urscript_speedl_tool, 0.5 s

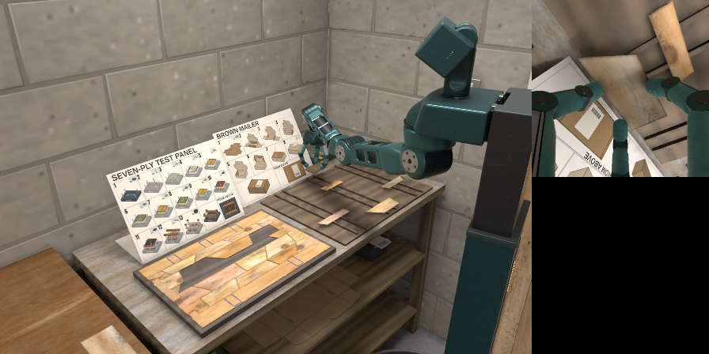R 174 775 1708, 0 100 -1, -29 -1 -96, 53, tips 0 -31 152, 35 20 153, -29 17 152. Base. Camera 867, -1 44 90, 100 3 0

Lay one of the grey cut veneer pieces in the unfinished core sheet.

speedl(in_tool([0.000, 0.000, -0.077, 0.00, 0.00, 0.00]), a=5)
rq_move(189)
set_thumb([0.000, 0.000, 0.000])
set_index([0.000, 0.000, 0.000])
set_middle([0.000, 0.000, 0.000])
set_base([0.000, 0.000, 0.000])
